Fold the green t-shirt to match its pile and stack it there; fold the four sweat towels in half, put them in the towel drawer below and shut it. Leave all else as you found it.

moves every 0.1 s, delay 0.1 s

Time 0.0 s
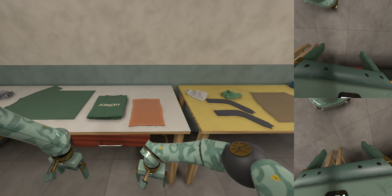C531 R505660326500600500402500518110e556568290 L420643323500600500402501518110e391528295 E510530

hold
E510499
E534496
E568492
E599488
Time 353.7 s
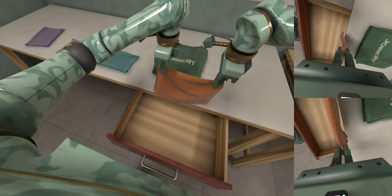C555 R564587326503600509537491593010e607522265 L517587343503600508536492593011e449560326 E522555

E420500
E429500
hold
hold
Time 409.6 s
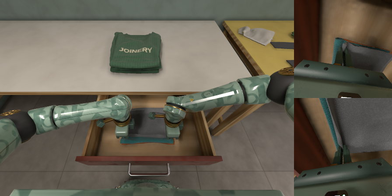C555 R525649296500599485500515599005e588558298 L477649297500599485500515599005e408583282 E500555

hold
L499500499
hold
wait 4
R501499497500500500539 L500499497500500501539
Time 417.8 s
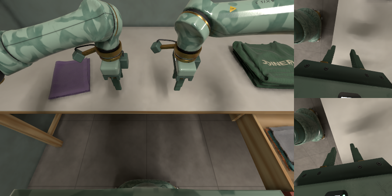C555 R527587327500600509500491600044e597519296 L476587327500600509500491600047e411545298 E500555

B521569500
B521568500
B521566501
B520564501
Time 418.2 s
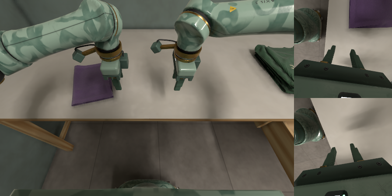C555 R527587327500600509500491600044e597519296 L476587327500600509500491600047e411545298 E500555

B519561500
B518558500
B517555500
B515551500
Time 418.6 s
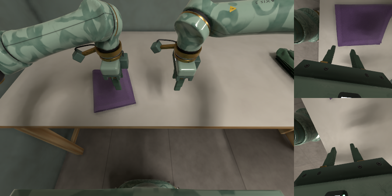C555 R527587327500600509500491600044e597519296 L476587327500600509500491600047e410545298 E500555

B514546500
B513541500
B511536500
B509531500
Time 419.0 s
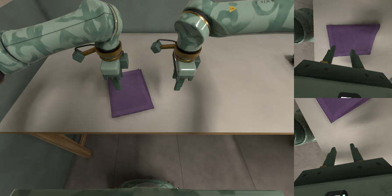C555 R527587327500600509500491600044e596519297 L476587327500600509500491600047e409545298 E500555

B508525500
B506519500
B504513500
L501499499 B502508500
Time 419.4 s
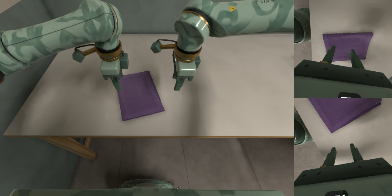C555 R527587327500600509500491600044e594519297 L476587327500600509500491600047e407545299 E500555

hold
hold
hold
hold
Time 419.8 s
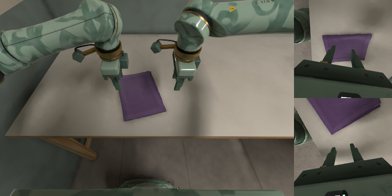C555 R527587327500600509500491600044e593519297 L476587327500600509500491600047e407545299 E500555

hold
R496500497500504500500 L497500506500504500500
R492501495500510500500 L495501513500510500500
R487502493500514500500 L492502519500514500500
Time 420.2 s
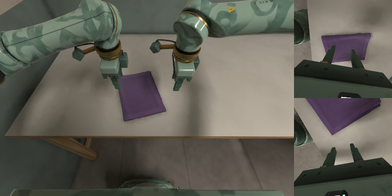C555 R526587326500600509505491599044e593519298 L475587329500600509505491600047e407545299 E500555

R483503491500517500500 L490503523500517500500
R481504491500519500500 L490504524500519500500
R480505491500519500500 L491505523501520500500
R479505491500519500500 L491506522501519500500
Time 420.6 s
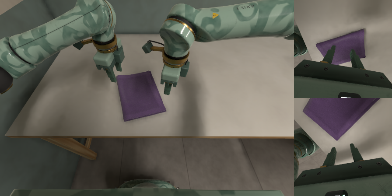C555 R518589323503600508531491595044e587521300 L471589339502600508530492595047e408550298 E500555

R478506491500519500500 L492506520501519500500
R477507491500519500500 L493507518501519499500
R477508491500519500500 L494508517500519499500
R476508492500519500500 L495508515500519500500e510513500
